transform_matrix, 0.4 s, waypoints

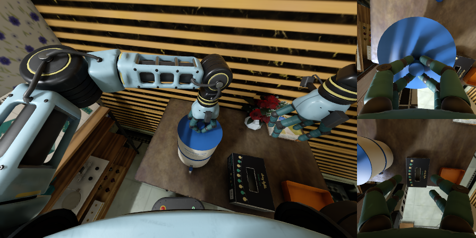R 306 -328 343, 0 0 -100, -18 -98 0, 55, tips 19 -36 131, 19 36 131, -19 36 131, -19 -36 131. L 381 -94 262, 0 0 -100, 0 -100 0, 11, tips 19 14 131, 19 -13 131, -19 -8 130, -19 9 130. Base. Camera 128 -4 641, 61 -1 -79, -3 -100 0
right matrix: 0.983 -0.182 -0.002 0.306 -0.182 -0.983 -0.001 -0.328 -0.002 0.002 -1.000 0.343; gripper: 0.055; thumb: 0.019 -0.036 0.131; index: 0.019 0.036 0.131; middle: -0.019 0.036 0.131; ring: -0.019 -0.036 0.131
left matrix: 1.000 0.000 -0.002 0.381 0.000 -1.000 0.001 -0.094 -0.002 -0.001 -1.000 0.262; gripper: 0.011; thumb: 0.019 0.014 0.131; index: 0.019 -0.013 0.131; middle: -0.019 -0.008 0.130; ring: -0.019 0.009 0.130
base: 0.000 0.000 0.000

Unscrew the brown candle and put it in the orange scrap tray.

right matrix: 0.986 -0.164 -0.003 0.311 -0.164 -0.986 0.000 -0.315 -0.003 0.001 -1.000 0.340; gripper: 0.056
left matrix: 1.000 0.000 -0.003 0.380 0.000 -1.000 -0.001 -0.091 -0.003 0.001 -1.000 0.278; gripper: 0.000; thumb: 0.019 0.003 0.126; index: 0.019 0.003 0.124; middle: -0.019 0.002 0.125; ring: -0.019 -0.002 0.124
